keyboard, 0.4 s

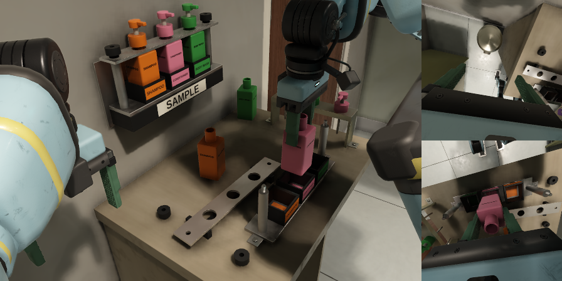R 150 358 575, -1 100 0, -62 0 -78, 47. L -195 330 330, 0 100 0, 61 0 79, 110. Base. Camera 1309, -3 54 84, 100 6 0

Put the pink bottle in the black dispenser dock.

R> f5 s3 x4
